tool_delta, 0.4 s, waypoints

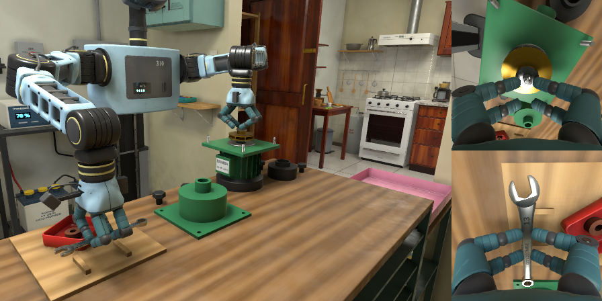R -217 326 525, 1 100 0, -72 0 70, 8, tips 19 -12 107, 19 12 108, -19 12 108, -19 -11 107. L 48 192 977, 0 100 0, 90 0 -43, 14, tips 18 15 109, 19 -15 109, -19 -15 109, -19 15 109. Base. Camera 1253, 1 25 97, 100 -3 0

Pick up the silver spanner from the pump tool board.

R500500500500500500492t500510493i500484486m500484486r500515488 L508515501500500388501t500500500i500500500m500500500r500500500 B500500500
